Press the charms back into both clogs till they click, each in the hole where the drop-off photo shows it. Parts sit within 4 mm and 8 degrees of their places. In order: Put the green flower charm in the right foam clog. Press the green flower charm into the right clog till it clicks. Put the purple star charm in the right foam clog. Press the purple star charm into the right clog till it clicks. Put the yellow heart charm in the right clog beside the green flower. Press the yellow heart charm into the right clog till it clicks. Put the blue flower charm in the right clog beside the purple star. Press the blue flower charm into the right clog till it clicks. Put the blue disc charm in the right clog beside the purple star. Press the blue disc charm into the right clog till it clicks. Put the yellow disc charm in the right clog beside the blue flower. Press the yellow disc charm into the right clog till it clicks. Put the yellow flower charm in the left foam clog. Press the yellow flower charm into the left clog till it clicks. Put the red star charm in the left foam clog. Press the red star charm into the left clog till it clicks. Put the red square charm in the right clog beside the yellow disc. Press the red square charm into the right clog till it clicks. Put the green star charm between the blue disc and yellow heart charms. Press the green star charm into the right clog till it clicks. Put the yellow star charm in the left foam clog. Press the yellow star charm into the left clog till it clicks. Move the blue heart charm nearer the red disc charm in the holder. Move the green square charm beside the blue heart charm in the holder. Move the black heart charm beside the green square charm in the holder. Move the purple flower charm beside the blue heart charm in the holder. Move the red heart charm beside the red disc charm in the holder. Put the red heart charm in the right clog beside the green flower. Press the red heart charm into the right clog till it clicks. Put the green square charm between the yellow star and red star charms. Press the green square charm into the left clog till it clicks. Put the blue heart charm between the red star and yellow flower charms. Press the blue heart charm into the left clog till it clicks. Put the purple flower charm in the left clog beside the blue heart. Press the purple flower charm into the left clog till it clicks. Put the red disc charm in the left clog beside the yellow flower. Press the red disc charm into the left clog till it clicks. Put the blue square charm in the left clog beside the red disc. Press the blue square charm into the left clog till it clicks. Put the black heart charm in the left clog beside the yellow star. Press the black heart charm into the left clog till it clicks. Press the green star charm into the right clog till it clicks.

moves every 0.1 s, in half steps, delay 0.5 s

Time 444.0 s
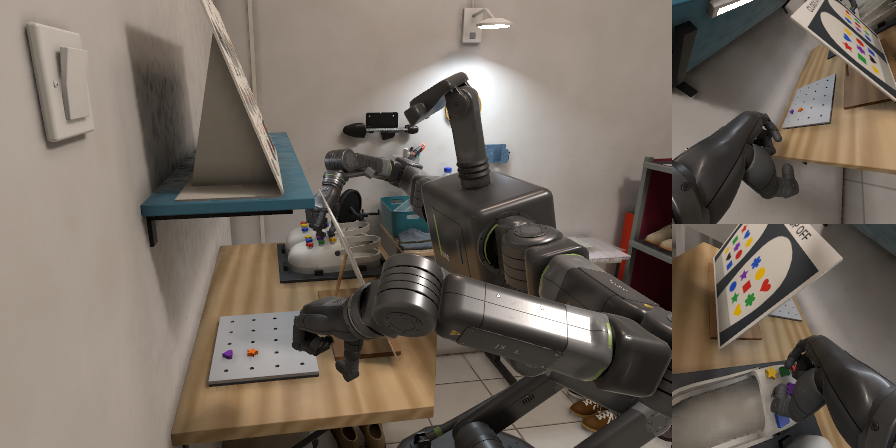C517 R492605554500600492449493414014t517526606i517567608m506543574r490542564l478540558e556577632 L496599396481596519566527430023t516480606i516427607m506456574r490460566l479461559e593577360

R497536495t502495507
Rt502494508l501500500
Rt502493509
R498524497t502490510i500503500
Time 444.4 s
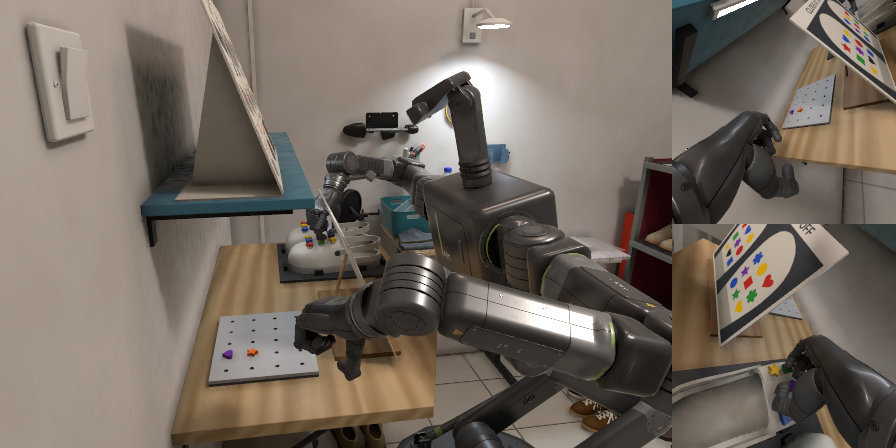C517 R493607554499600492448493415011t516530601i517567607m506543574r490541566l478539559e557577632 L496599396481596519566527430023t516480606i516427607m506456574r490460566l479461559e593577360

R498502497t502489510
R494484502t502488510
R487472516494500502500t502489508
R470468539492502505500e508508502
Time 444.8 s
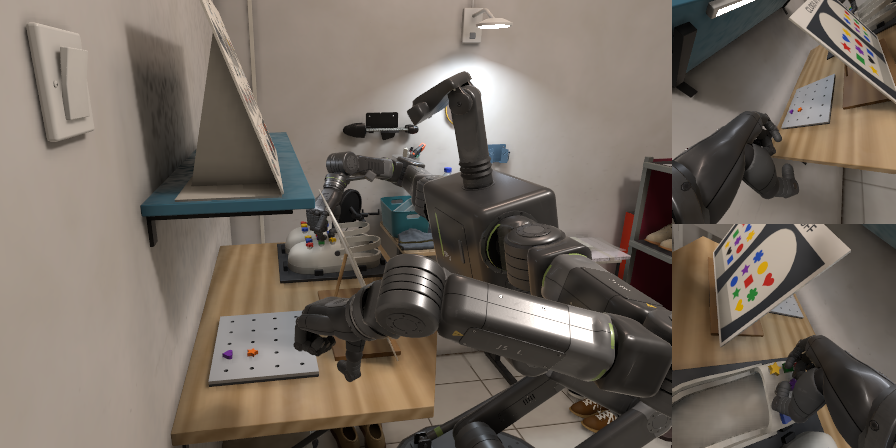C517 R493607554500600493448494415011t516529601i517567607m506543574r490541566l479539559e556577632 L496599396481596519566527430023t516480606i516427607m506456574r490460566l479461559e592577360

R450472562488502508500t499501499
R434484579487502509500t499506495
R426494587487504509500t499507495
R422500589488504510500
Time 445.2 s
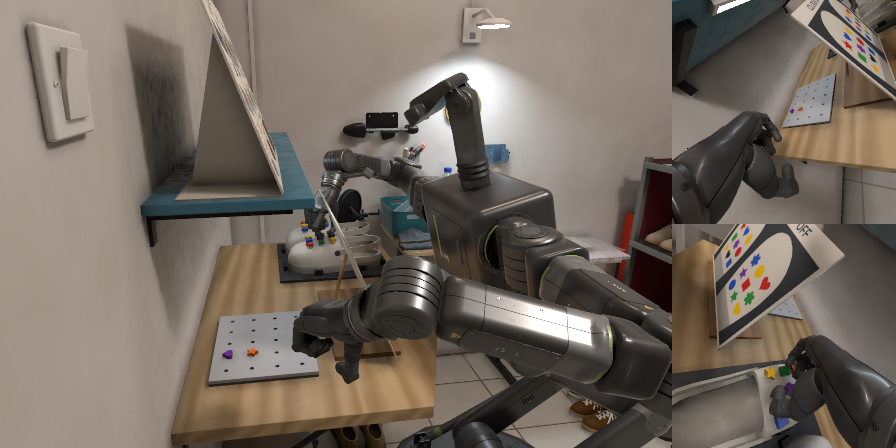C517 R491605554501600493449494414021t518521609i517570607m506543574r490541566l479539559e555577632 L495600395481596519566527430023t516480606i516427607m506456574r490460566l479461559e593578360

R422506589488504510500
R431508584488502510500
R440508576489502509500
R451508561493502507500
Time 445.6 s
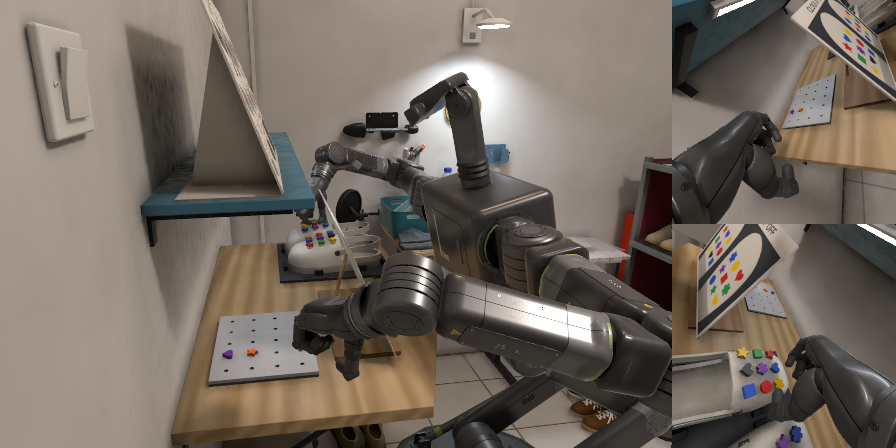C517 R479600569495599484448484416021t517521608i517570607m506543574r490541566l479539559e557578632 L496599396481596519566527430023t516480606i516427607m506456574r490460566l479461559e593577360

R464506543494502506500
R477504527498502504500
hold
R499498503
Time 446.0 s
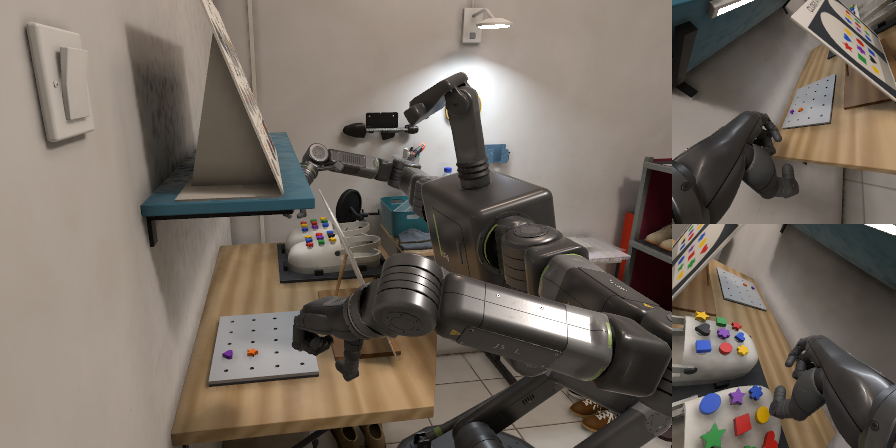C517 R466601583489596476448474419019t517523607i517570607m506543574r490541566l479539559e555578632 L495599396481596519566527430023t516480606i516427607m506456574r490460566l479461559e593577360

hold
hold
hold
hold
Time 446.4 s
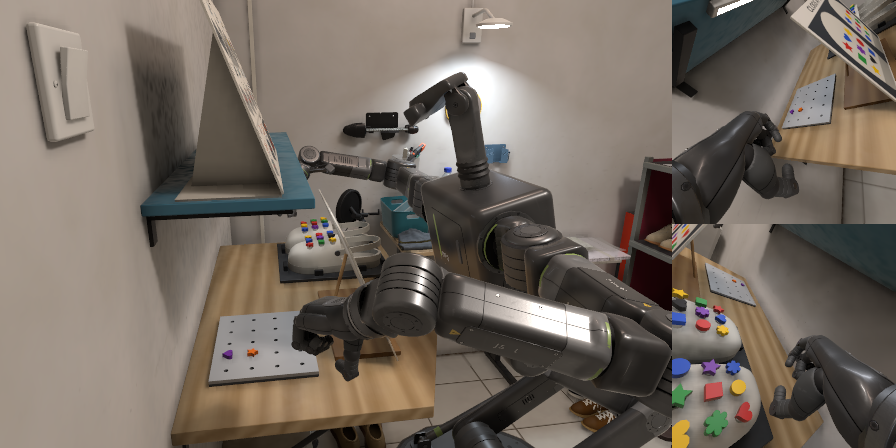C517 R458603592486595473448469421019t517523607i517570607m506543574r490541566l479539559e551578632 L495599396481596519566527430023t516480606i516427607m506456574r490460566l479461559e593577360

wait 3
Lt504498502i500497502m500500501
Lt525485504i500481508m500501515r500501505l500500501
Lt544465497i502457506m498472546r498491535l500501513
Lt546447482i504441491m497419544r493449554l492479540
Lt524440469i509452483m499398514r492404530l481438538
Lt499448467i509475485m501423486r495411500l480418510
Lt488468478i506491492l488442490
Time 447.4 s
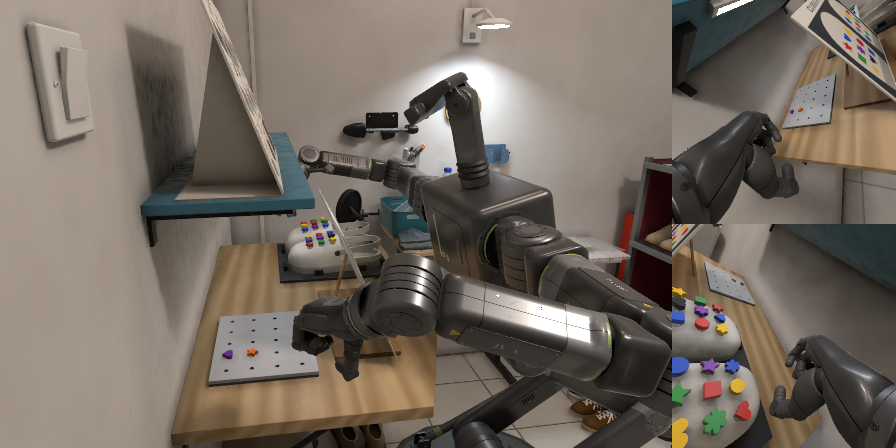C517 R459603592485595473448470420019t517523607i517570607m506543574r490541566l479539559e551578632 L495599396481596519566527430023t517479607i516426608m506456574r490460566l479461559e593577360

Lt491487491i503499498m500493494r501487491l497479488
Lt495502505i502506506m500523514r501507505l501499498
Lt493512515i503514513m500580512r503550517l503523512
Lt484518519i502526519m501603473r506592492l513564505
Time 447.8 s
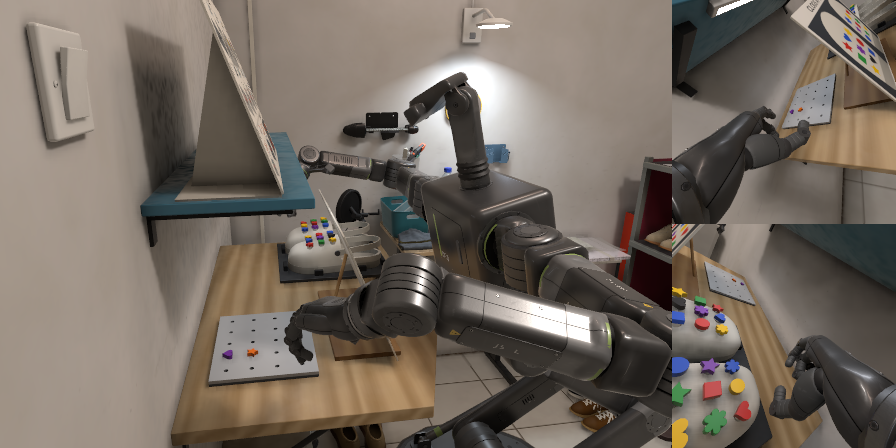C517 R459603592485595473448470420019t517523607i517570607m506543574r490541566l479539559e551578632 L495599396481596519566527430039t571419588i522361602m504369619r483390619l466422605e593577360

Lt476519515i501521514m501577444r506586452l517576473
Lt481511508r507546439l512552451
Lt489507502i500509504r502510464l507517462
Lt497502499m500500493r499500490l503500486
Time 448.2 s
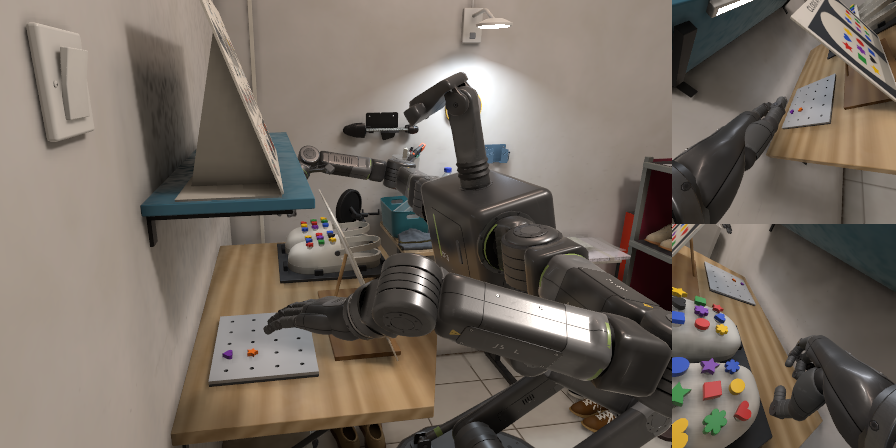C517 R459603592485595473448470420019t517523607i517570607m506543574r490541566l479539559e551578632 L495599396481596519566527430021t559400577i527361602m504367618r484368609l460385592e593577360

Lt499502499m500499495r499499496l501499495
Lm500499495
Lt500501500m500499497r500500498l500500498
Lt499501500r500500499l500499499
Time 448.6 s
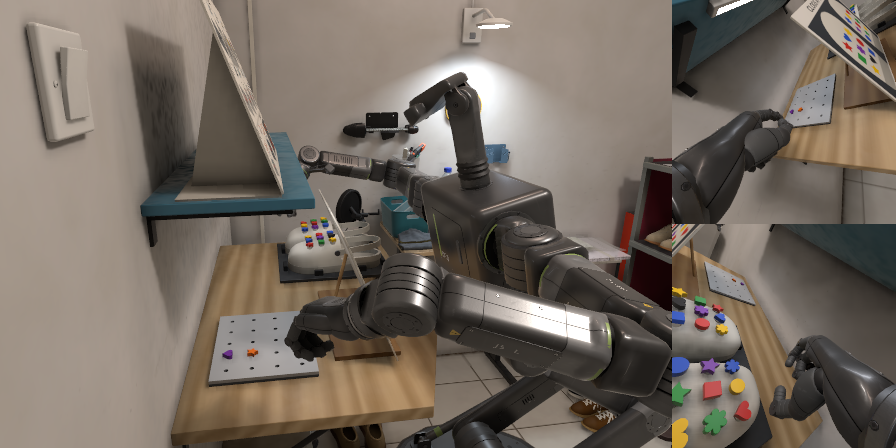C517 R459603592486595473448470420019t517523607i517570607m506543574r490541566l479539559e551578632 L495599396481596519566527430000t536419595i529384618m505461574r491463572l476463572e593577360

hold
hold
hold
hold
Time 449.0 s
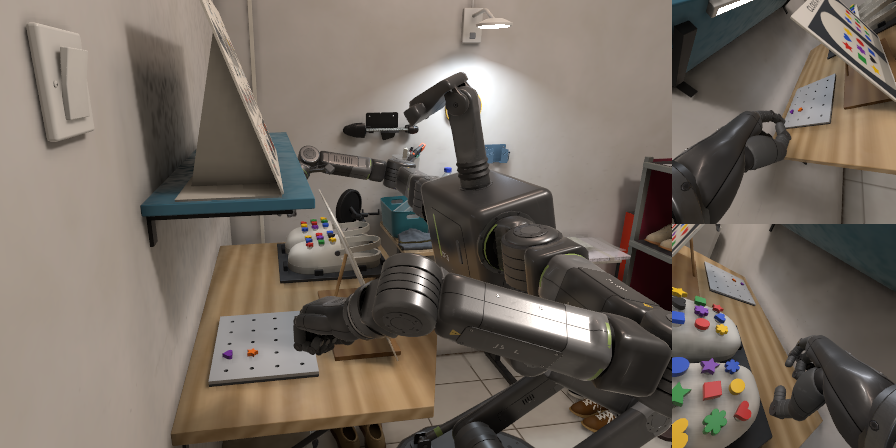C517 R459603592486595473448470420019t517523607i517570607m506543574r490541566l479539559e551578632 L495599396481596519566527430000t533421594i529390621m505460564r490462559l478463555e593577360

L503498498
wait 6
R517488501504496499500 L529490507499494498500
R537478502509492496500 L559482516497490495500
R562472503514488493500 L587472524496484493500
R579472503521484491500 L600470528496482493500
R583474503522482490500e528508503 L602472531496480493500
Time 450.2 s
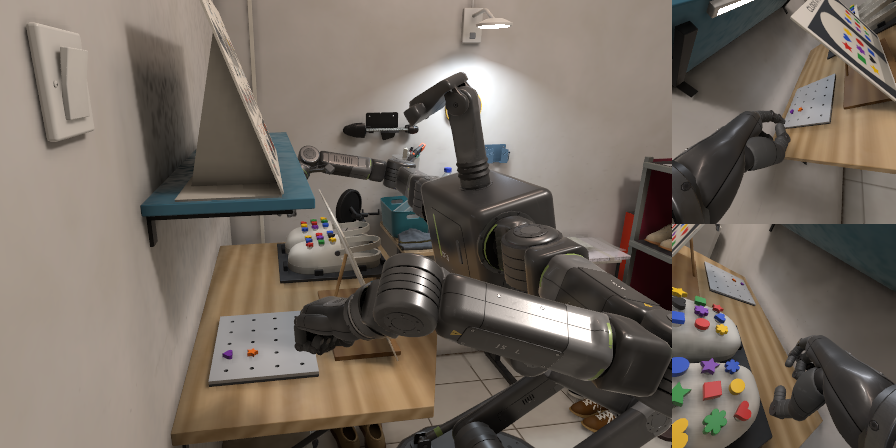C517 R459603592486595473448470420019t517523607i517570607m506543574r490541566l479539559e551578632 L496599396481596519566527430000t532422594i529390621m505460564r490462559l478462554e593577360

R580476502521482491500e526510502 L600474532496480493500
R570482502519484492500 L587478531496482493500e581496536
R559484502517486493500 L574480525497486492500e567498533
R544488502513490494500 L556488520498490494500e552500528
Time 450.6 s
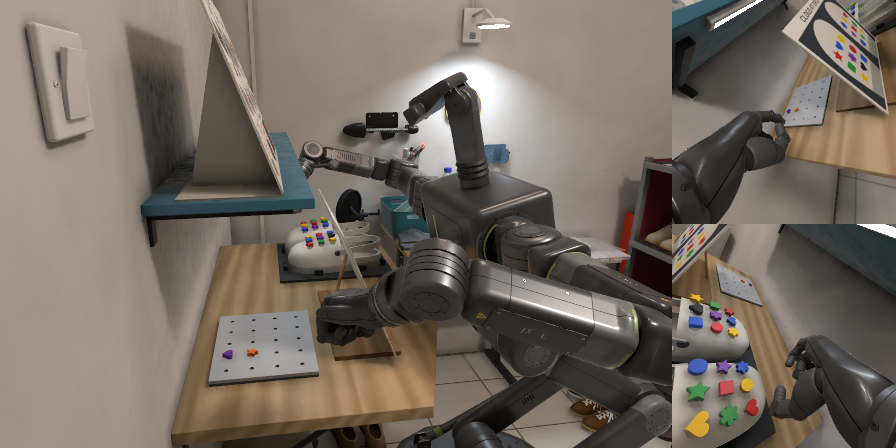C517 R467599592490597480452477415019t517523607i517570607m506543574r490541566l479539559e555578632 L508596399483597515572523435000t532422594i529390621m505460564r490462559l478462554e608574362

R532490501509492496500 L540492514499492496500e540498524
R519496500 L522496507e520502513
R506498498
L499498498500500500500
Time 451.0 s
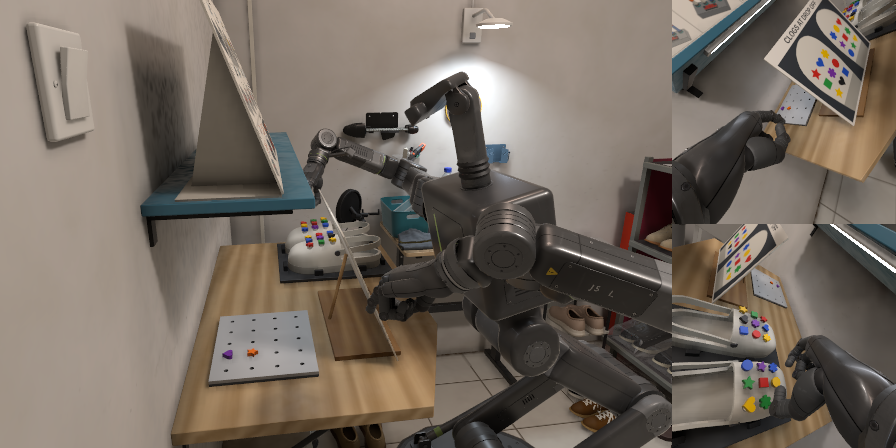C517 R483595594496600493461492408019t517523607i517570607m506543574r490541566l479539559e560579633 L527591405485598510581518445000t532422594i529390621m505460564r490462559l478462554e625572370

hold
hold
hold
hold
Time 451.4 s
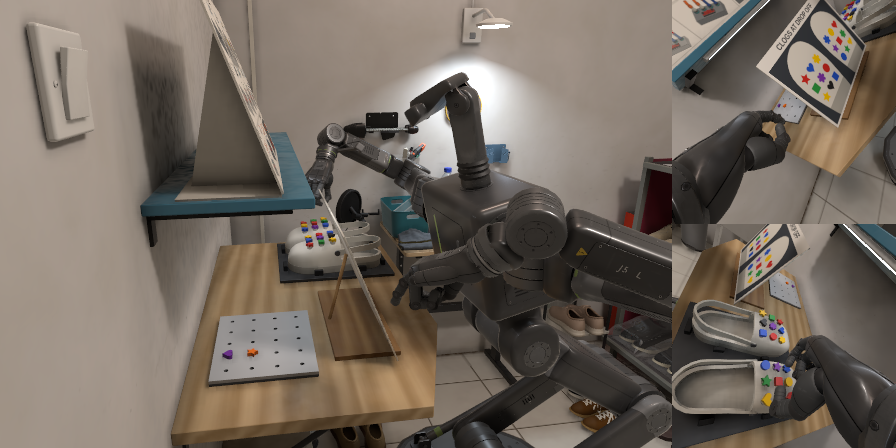C517 R489594594499600499465498406019t517523607i517570607m506543574r490541566l479539559e561580633 L535589408487599508584516448000t532422594i529390621m505460564r490462559l478462554e631572373

R498498497 L496500498
hold
hold
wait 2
R499498498
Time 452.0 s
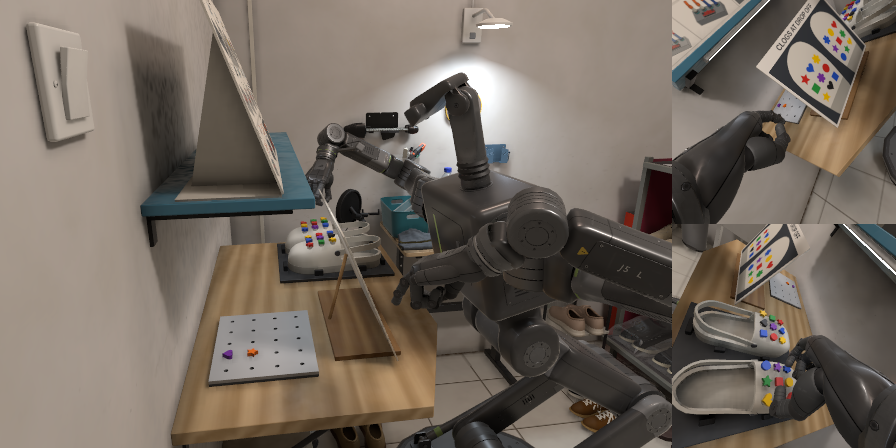C517 R489594594499600498465498406019t517523607i517570607m506543574r490541566l479539559e561580633 L535589408487599508584516448000t532422594i529390621m505460564r490462559l478462554e630572373

R497498495 B499499499
R493500493 B498498499
R492500491 B497498498
R492500491500498500500 B497498497
R488498486 B496497497
R486498483 B495496497
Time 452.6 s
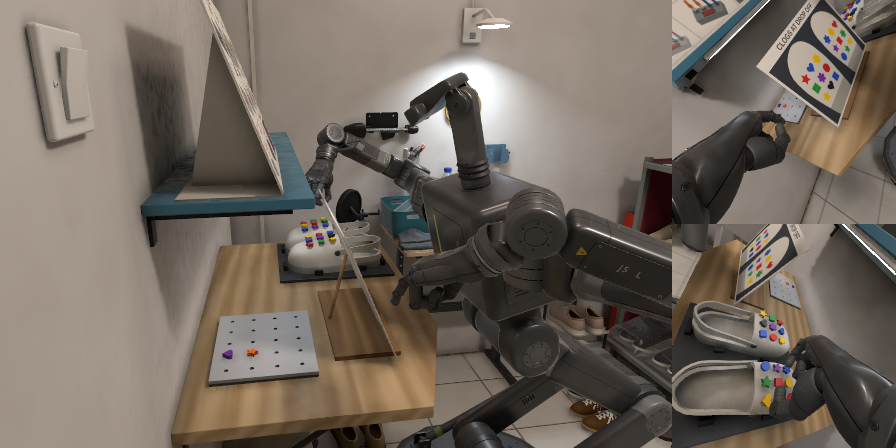C517 R489594594499600498465498406019t517523607i517570607m506543574r490541566l479539559e561580633 L534589408487599508584516448000t532422594i529390621m505460564r490462559l478462554e630572373

R483498482500498500500 B494496496
R483498482 B494496495
R480498477500498500500 B494495495
R479500473500498500500 B493494494
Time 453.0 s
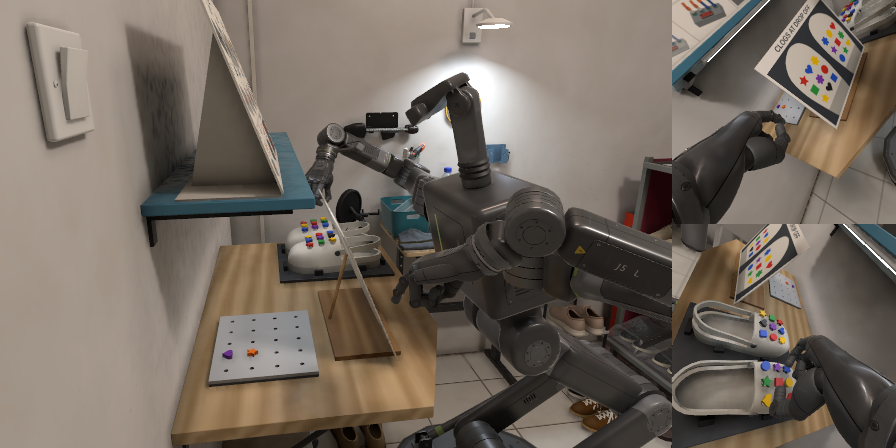C517 R489594594499600498465498406019t517523607i517570607m506543574r490541566l479539559e561579634 L535589409487599508584516448000t532422594i529390621m505460564r490462559l478462554e630572374

R477500474500496500500 B492494494
R476500473 B491494493
R474498470500498500500 L502498499 B491493493
R474498467500498500500 B490493492
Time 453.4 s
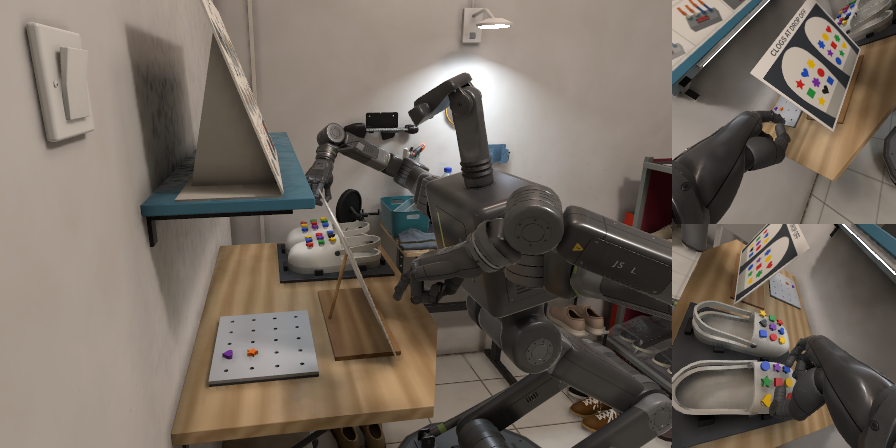C517 R489593594499600499465498406019t517523607i517570607m506543574r490541566l479539559e561578637 L536589413487599509583516447000t532422594i529390621m505460564r490462559l478462554e631572376

R471498467500496500500 B490493492
R470498465500496500500 B489492492
R467498462500496500500 B489491492
R467500462500496500500 B489491491
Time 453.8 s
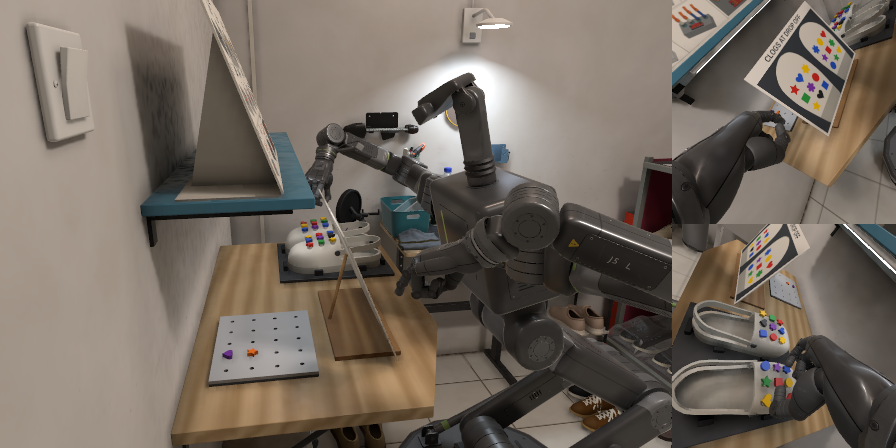C517 R489594594499600499465498406019t517523607i517570607m506543574r490541566l479539559e560577640 L537589417487599509582516445000t532422594i529390621m505460564r490462559l478462554e631572379

R467498463498496501500 B488491491
R466498458498496501500 B487491490
R466498456500496500500 B487491490
R467498458500496500500 B488491490
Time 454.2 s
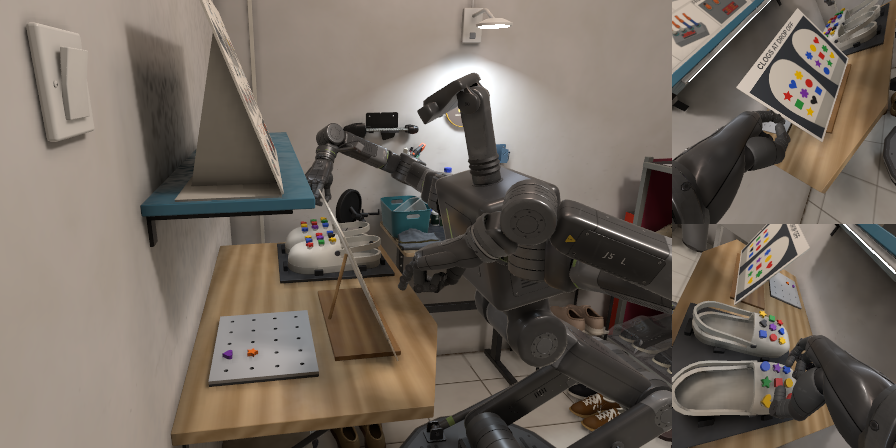C517 R488594593499600499465499406019t517523607i517570607m506543574r490541566l479539559e559576644 L539589423487599509581516443000t532422594i529390621m505460564r490462559l478462554e632572382

R462498456500496500500 B487490490
R462500456500496500500 B487490490
R461498457501496502500e452488480 B486490489
R463498456501496502500 B486490489
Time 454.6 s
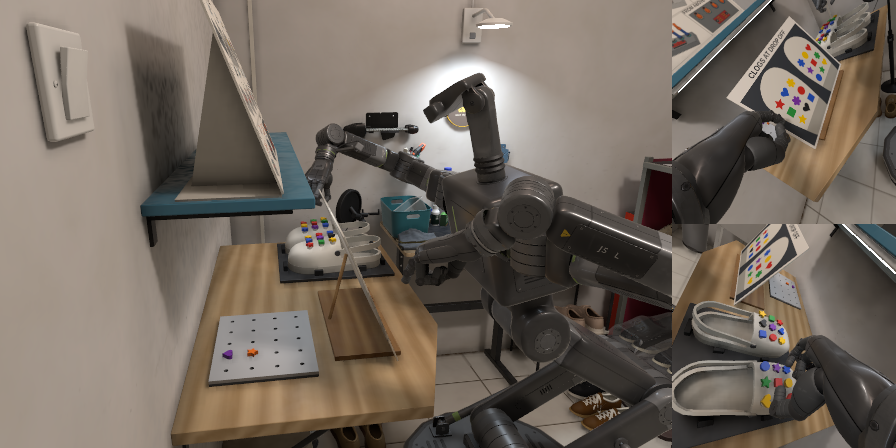C517 R489594594499600498465498406019t517523607i517570607m506543574r490541566l479539559e559574647 L541589429488599509579516441000t532422594i529390621m505460564r490462559l478462554e633572386

R463496453498496501500 B486489489
R462498453498494501500 B486489490
R460500455 B486490489
R461498454500496500500 B486490489
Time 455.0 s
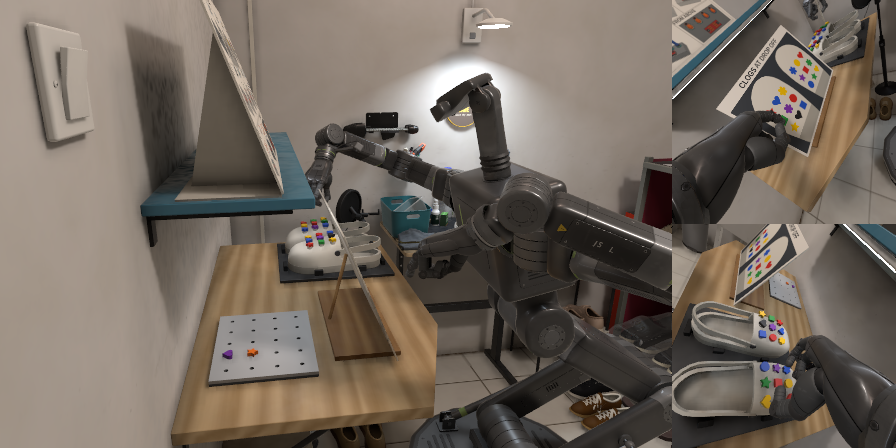C517 R488594593500600499465499406019t517523607i517570607m506543574r490541566l479539559e558573650 L543589436488599510577516438000t532422594i529390621m505460564r490462559l478462554e634572390

R461498452500496500500 B486489489
R462498453500494500500 B486489490
R462498456 B486490489
R463498455500496503500 B486490489
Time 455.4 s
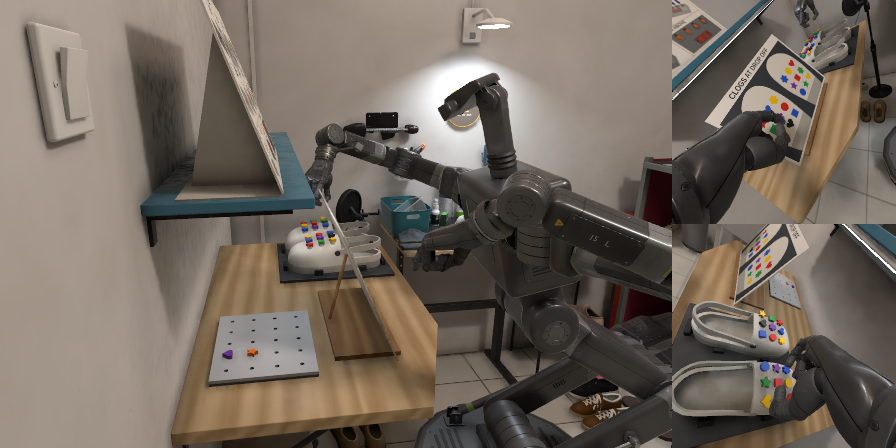C517 R488594593499600498465498406019t517523607i517570607m506543574r490541566l479539559e558572652 L546589444488599510575516436000t532422594i529390621m505460564r490462559l478462554e636572394

R464498454500496503500e459488467 B486490489
R465498456500496500500 B487490490
R466496461500496500500 B487491490
R464498459500496500500 B487491490
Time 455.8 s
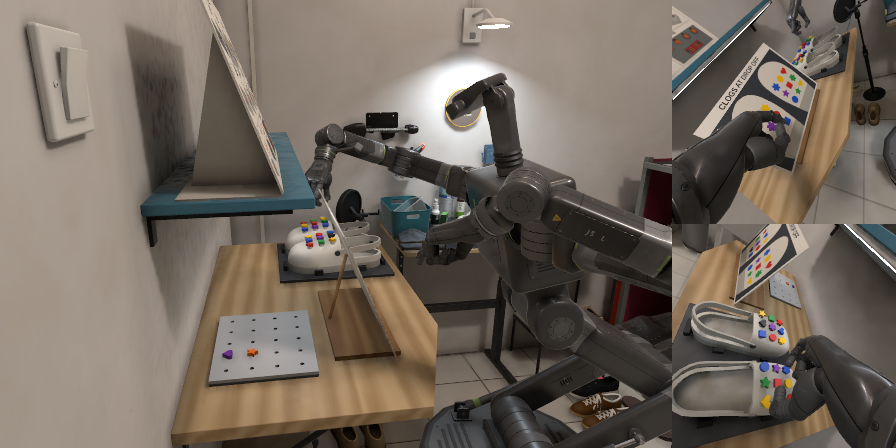C517 R488594593500600498465498406019t517523607i517570607m506543574r490541566l479539559e557571652 L550589451489599511573516433000t532422594i529390621m505460564r490462559l478462554e637572399

R467498460500496503500 B488491490
R469498460500496503500 B489491491
R469498463500496500500 B489491491
R470498464500496500500 B489491492
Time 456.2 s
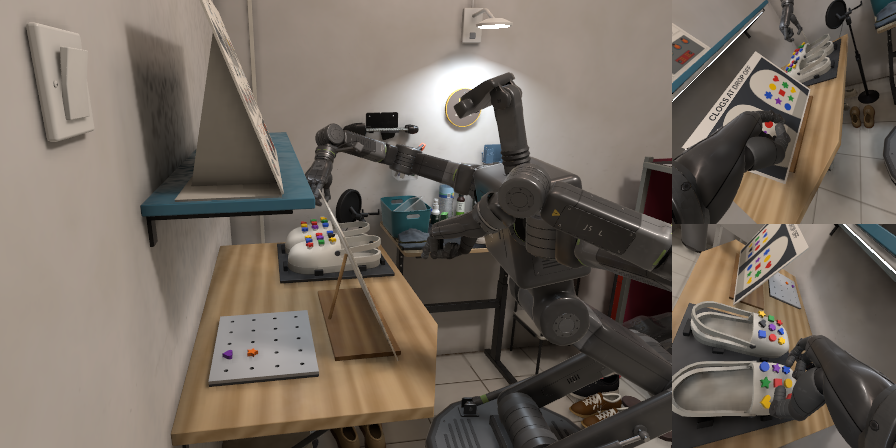C517 R488594593500600498465498406019t517523607i517570607m506543574r490541566l479539559e558569652 L553589457489599511571516431000t532422594i529390621m505460564r490462559l478462554e639572403

R471496466 B489492492
R474498469499496501500 B489493492
R476498470 B490493492
R477500469500496500500 B491493493
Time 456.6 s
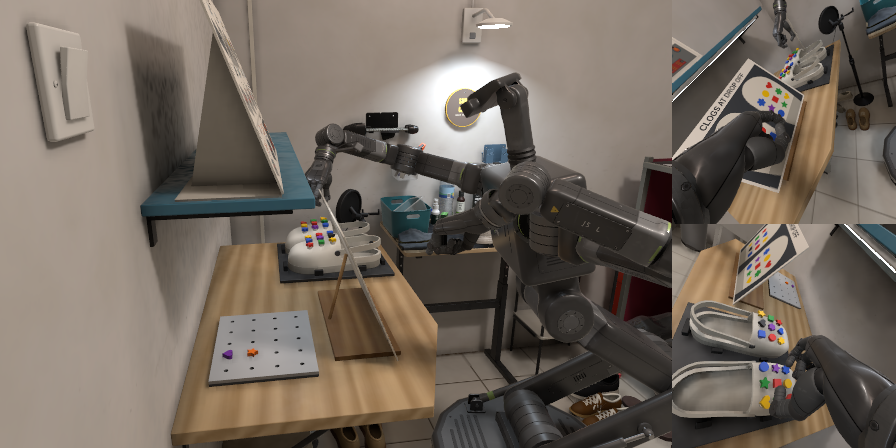C517 R488594593499600499465498406019t517523607i517570607m506543574r490541566l479539559e559568650 L556589463489599511569516429000t532422594i529390621m505460564r490462559l478462554e641572406

R478498473 B492494494
R478498476502498501500e479488469 B492494494
R483496477502498501500 B493494494
R484496479 B493495495
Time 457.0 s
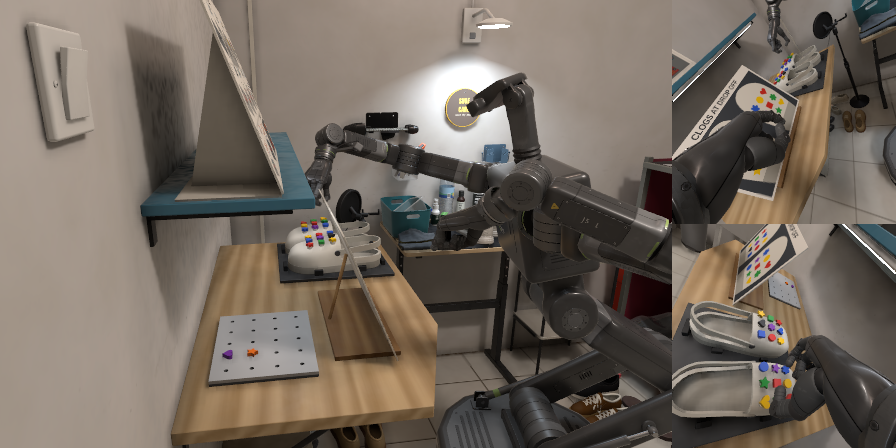C517 R488594593499600498465498406019t517523607i517570607m506543574r490541566l479539559e560568648 L559589468489599512567516428000t532422594i529390621m505460564r490462559l478462554e642572409

R486498483499498502500 B494496495
R486498483 B495496496
R489498485500498500500 B496496496
R489498488 B496497497
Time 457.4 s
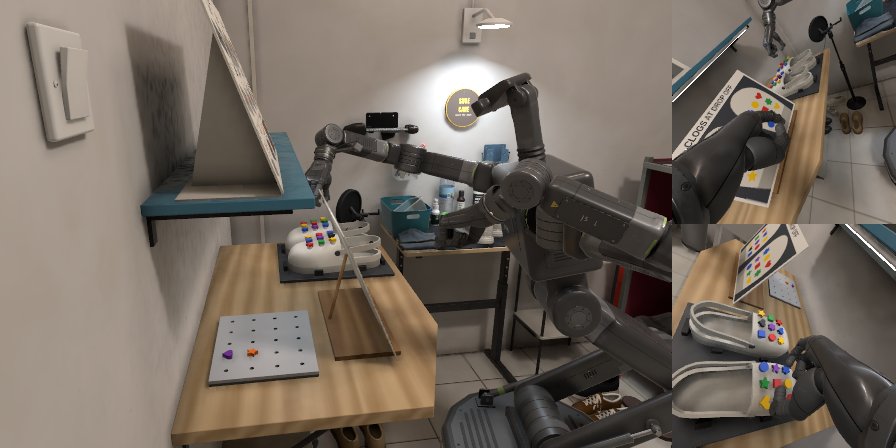C517 R487594593499600499465499406019t517523607i517570607m506543574r490541566l479539559e562567646 L561589472490599512566516426000t532422594i529390621m505460564r490462559l478462554e643572411

R494496492 B496498498
R495496493 B497498498
R498496496499498502500
R498498499
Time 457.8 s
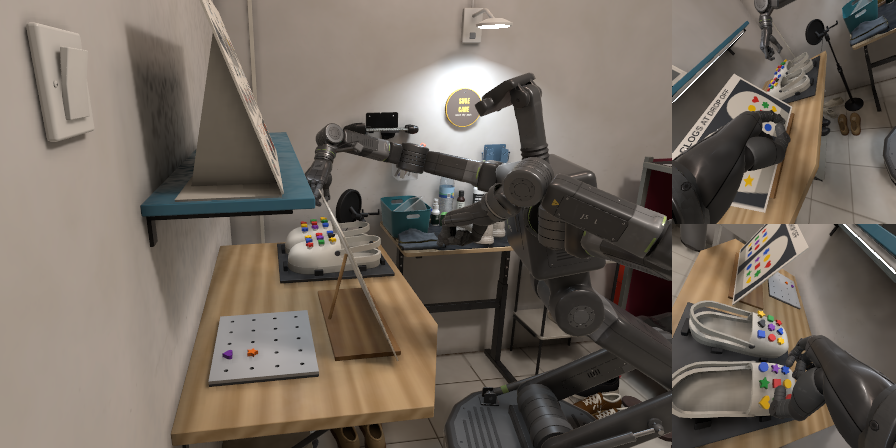C517 R487594593499600499465498406019t517523607i517570607m506543574r490541566l479539559e563566643 L563589475490599512565516425000t532422594i529390621m505460564r490462559l478462554e644572413

B500500500
hold
hold
hold
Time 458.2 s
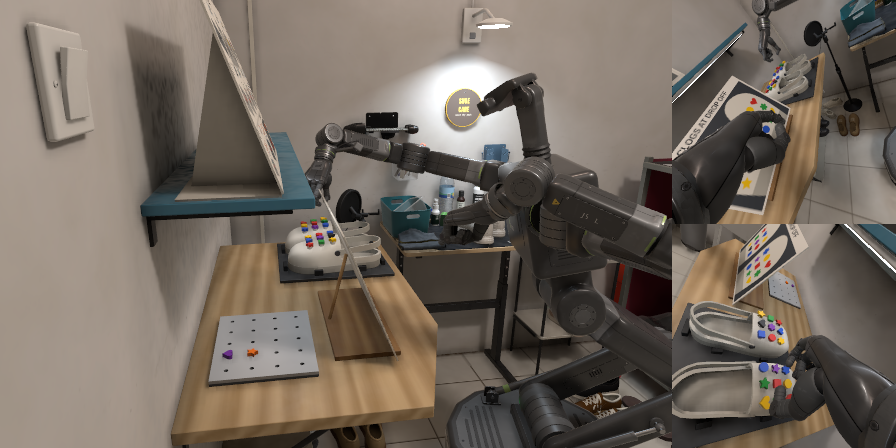C517 R488594593499600499465499406019t517523607i517570607m506543574r490541566l479539559e563566642 L564589476490599512564516425000t532422594i529390621m505460564r490462559l478462554e645572414

hold
hold
hold
hold
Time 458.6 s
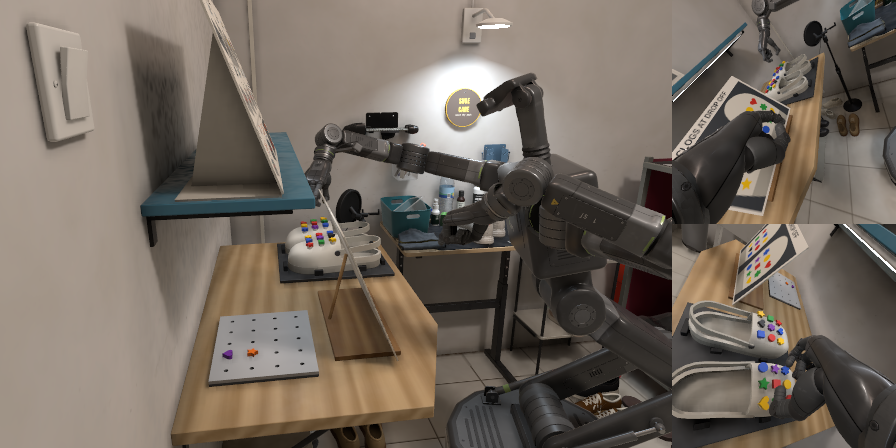C517 R487594593499600498466498406019t517523607i517570607m506543574r490541566l479539559e563566642 L563589476490599512564516425000t532422594i529390621m505460564r490462559l478462554e645572414

hold
hold
hold
R505496504
hold
R505496504
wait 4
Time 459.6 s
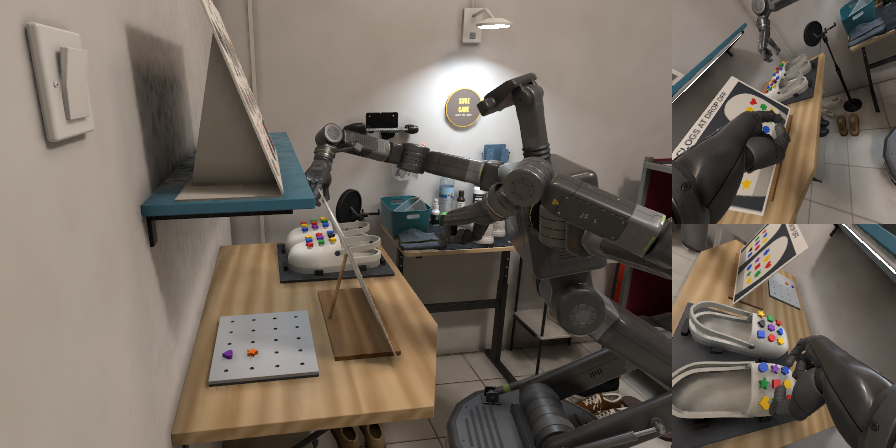C517 R487594593499600498466498406019t517523607i517570607m506543574r490541566l479539559e563566642 L563589476490599512564516425000t532422594i529390621m505460564r490462559l478462554e645572414

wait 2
E509500
E533500
E565500
E594500
E607500
E600500
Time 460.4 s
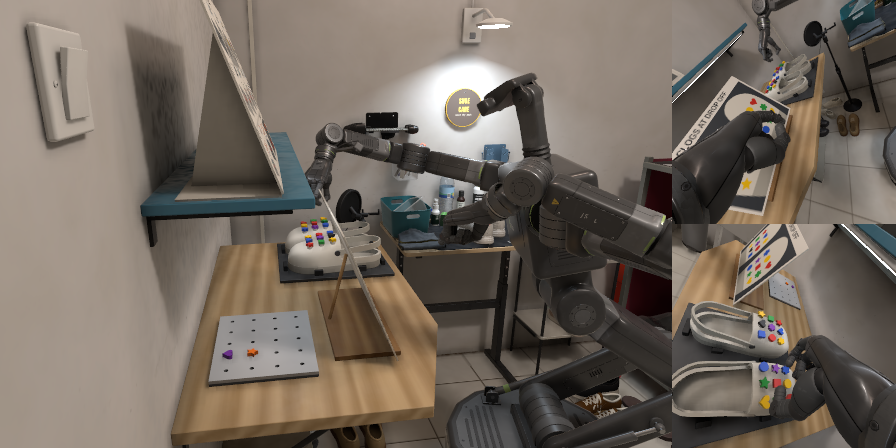C517 R488593593499600498466498406019t517523607i517570607m506543574r490541566l479539559e564566642 L563589476490599512564516425000t532422594i529390621m505460564r490462559l478462554e645572414

E574500
hold
hold
hold
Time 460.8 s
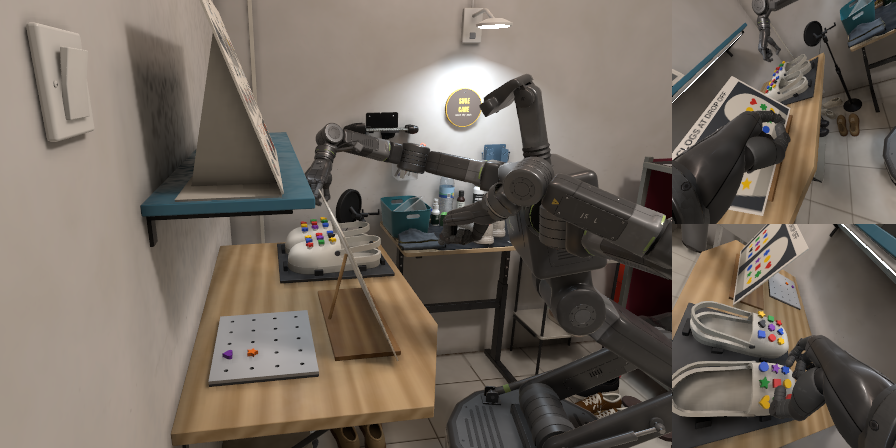C517 R488593593499600498466498406019t517523607i517570607m506543574r490541566l479539559e564566642 L563589476490599512564516425000t532422594i529390621m505460564r490462559l478462554e645572414

hold
hold
hold
hold
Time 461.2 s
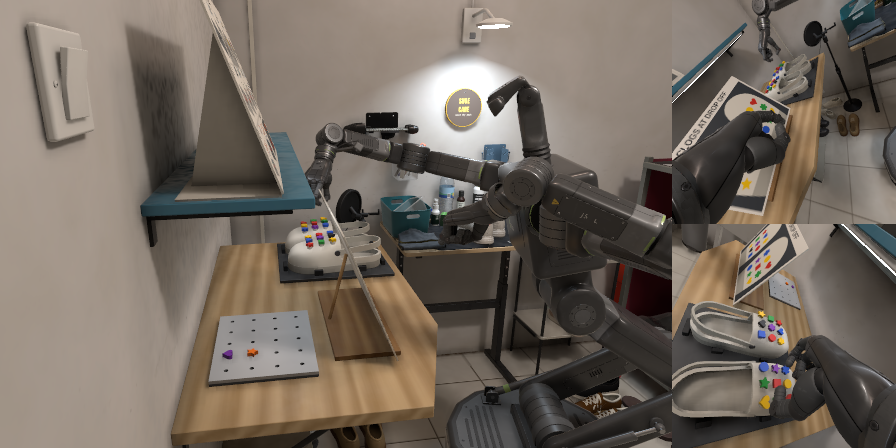C517 R488593593499600498466498406019t517523607i517570607m506543574r490541566l479539559e564566642 L563589476490599512564516425000t532422594i529390621m505460564r490462559l478462554e645572414

Rt500500501i499501502
Rt500495508i498508510
Rt502483516i497521517
Rt500471515i499528513
Rt499471508i501522506
Rt498482501i501514499
Rt497492499
Rt498497499
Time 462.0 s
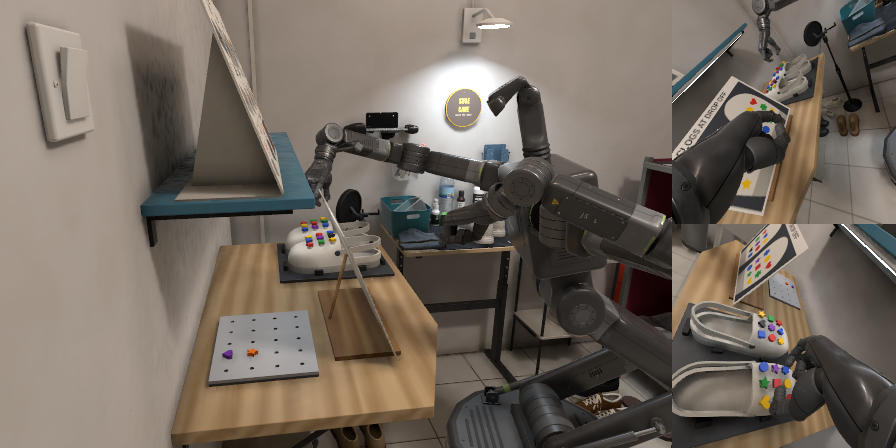C517 R488593593499600498466498406024t517521612i516576615m506543574r490541566l479539559e564566642 L563589476490599512564516425000t532422594i529390621m505460564r490462559l478462554e645572414

Ri500501500
hold
hold
Rt500503501i500499500 L500496506
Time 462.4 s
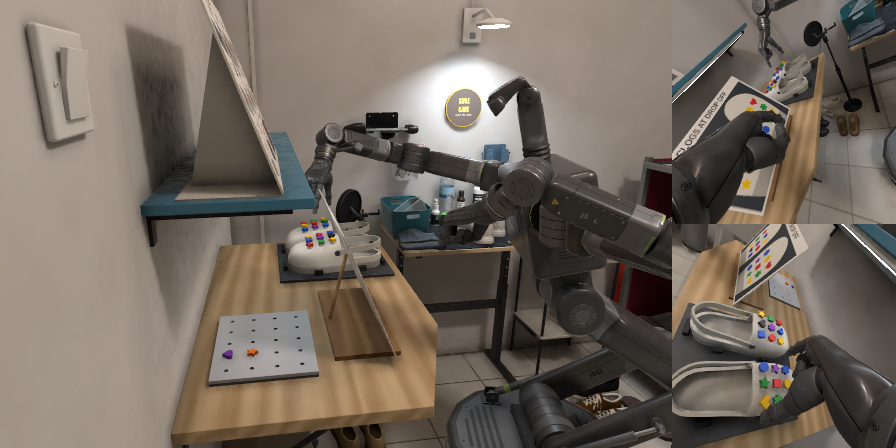C517 R488593593499600498466498406069t517490624i515604624m506543574r490541566l479539559e564566642 L563589476490599512564516425000t532422594i529390621m505460564r490462559l478462554e645572414

Rt500509502i500494502 L484494528499498496500
Rt500514501i500489501 L464490553496498493500
Rt500513500i500485501 L447488577495496489500
R501500504t500508500i500488500 L440486590494494487500
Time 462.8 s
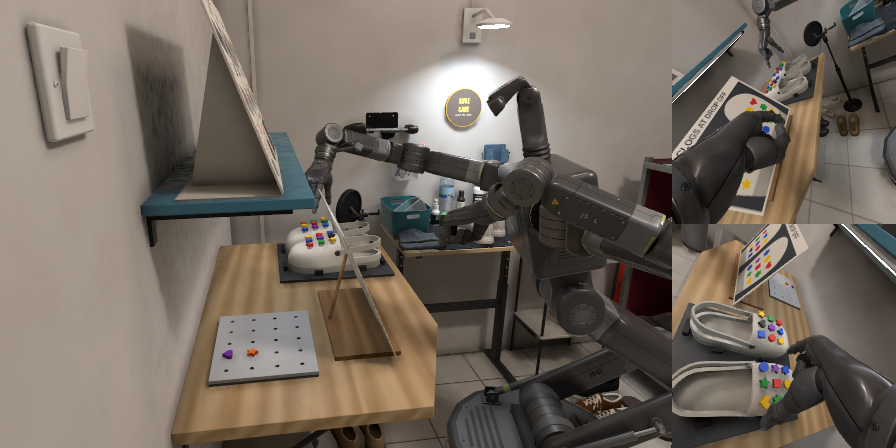C517 R488593593499600498466498406072t515488623i515606623m506543574r490541566l479539559e564566642 L563589476490599512564516425000t532422594i529390621m505460564r490462559l478462554e645572414

Ri500489500 L441488600493490490500
R505498503t500503498i500487500 L447490605493488492500e284532561
Rt500508499i500488500 L455492611492486496500
Rt500511500i500488500 L461494611491484497500
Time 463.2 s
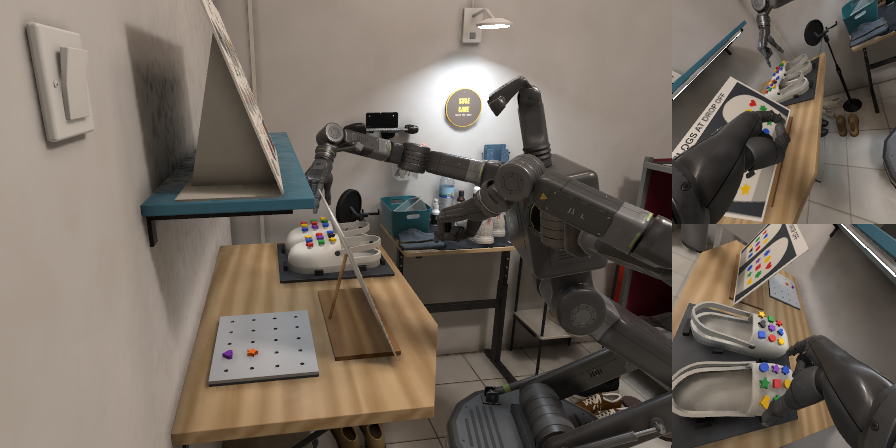C517 R488593593499600498466498406058t515497625i515597626m506543574r490541566l479539559e564566642 L559588483493599510565512425000t532422594i529390621m505460564r490462559l478462554e626572411

Rt500512500i500488500 L466498611489482499500
Rt500511500i500488500 L466502613489482499500
R503498503t500510500i500495500 L468502613489480499500
Rt500510500i500495500 L470504612489478497500
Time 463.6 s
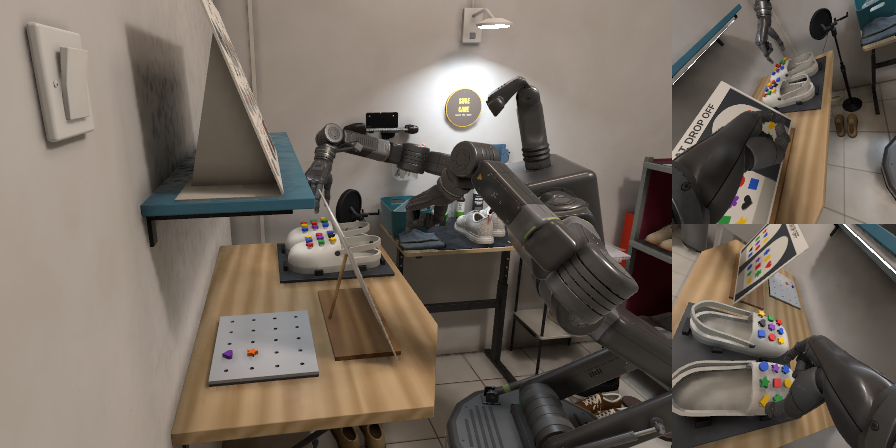C517 R488594593499600498466498406044t515504624i515583625m506543574r490541566l479539559e564566643 L548587499500600506570504429000t532422594i529390621m505460564r490462559l478462554e592578417

Rt500510500 L473504613488476495500e428456632
R504498501t501512497i502484495m500500499r500500499l500500499 L475504615487474493500e447440626
Rt500501500i500499500m500500501r500500501l500500501 L477504614487472492500e465424624
Rt500502500i500498500l500500501 L476504612487470492500e479430626
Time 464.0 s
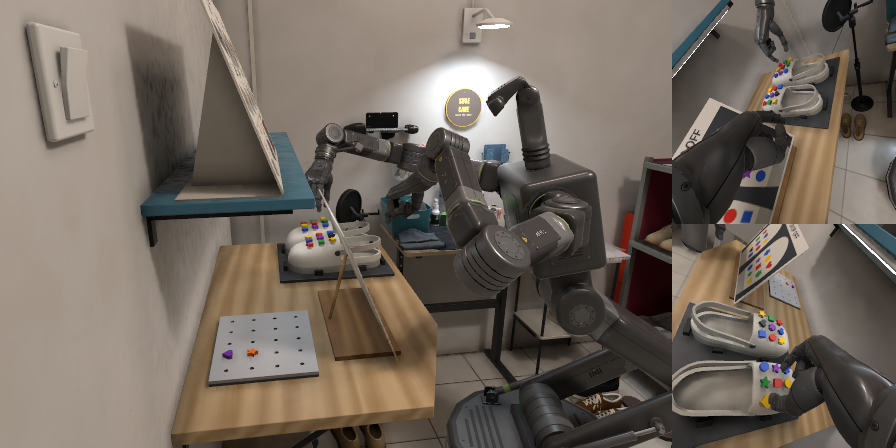C517 R488594593499600498466498406021t515519624i515566626m506543574r490541566l479539559e564566643 L539587524502600498579497439000t532422594i529390621m505460564r490462559l478462554e557574444

Rt502520493i503483493m500500498r500500499l500500499 L475506613488470489500e487448632
R504498499t500499501i499504501m501500500r500499500l500500499 L473510609491474490500e498454628
R504500499t500495502l501500500 L466516605493478492500e504472620
Rt499491503i498512503m500500501r500500501l500500501 L460520599496484493500e507492611
